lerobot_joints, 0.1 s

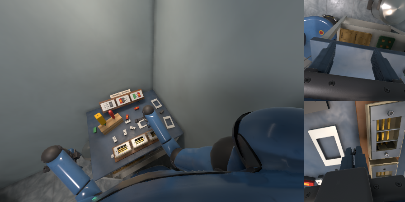R joints -17 7 100 0 -107 94, 462 -103 78, 1 0 -100, -98 -21 -1, 8. L joints 35 -4 117 0 -113 -115, 341 400 94, 0 0 -100, 99 17 0, 72. Torso joints 750. Base. Camera 103 -21 851, 60 -18 -78, -28 -96 0
{"right_j1.pos": -16.5, "right_j2.pos": 7.4, "right_j3.pos": 100.4, "right_j4.pos": -0.2, "right_j5.pos": -107.4, "right_j6.pos": 94.4, "right_grip.pos": 8, "left_j1.pos": 35.4, "left_j2.pos": -4.0, "left_j3.pos": 116.5, "left_j4.pos": 0.1, "left_j5.pos": -112.6, "left_j6.pos": -115.5, "left_grip.pos": 77, "t1.pos": 750.2, "forward.pos": 0.0, "left.pos": 0.0, "turn_left.pos": 0.0}

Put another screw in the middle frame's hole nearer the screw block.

{"right_j1.pos": -22.4, "right_j2.pos": 3.8, "right_j3.pos": 106.4, "right_j4.pos": 0.1, "right_j5.pos": -110.1, "right_j6.pos": 100.3, "right_grip.pos": 5, "left_j1.pos": 35.4, "left_j2.pos": -4.0, "left_j3.pos": 116.5, "left_j4.pos": 0.2, "left_j5.pos": -112.5, "left_j6.pos": -115.5, "left_grip.pos": 77, "t1.pos": 750.2, "forward.pos": 0.1, "left.pos": -0.1, "turn_left.pos": 0.0}
